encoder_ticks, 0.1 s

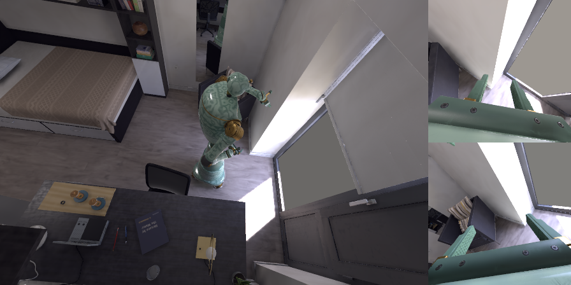R joints -43 19 -21 109 -70 14 -104, 198 -91 1082, 70 61 -37, 52 -79 -31, 110. L joints 48 42 -57 112 52 -103 -81, 533 236 1301, 70 16 -70, 20 -98 -2, 49. Torso joints 673. Base. Camera -295 -829 2445, 16 49 -85, 98 -14 11
1563,2267,1809,3286,1255,2210,864,110,2593,2522,1400,3321,2638,874,1121,49,673,0,0,2048

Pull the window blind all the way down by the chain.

1563,2267,1809,3286,1255,2210,864,110,2639,2525,1426,3347,2676,800,1142,48,673,0,0,2048
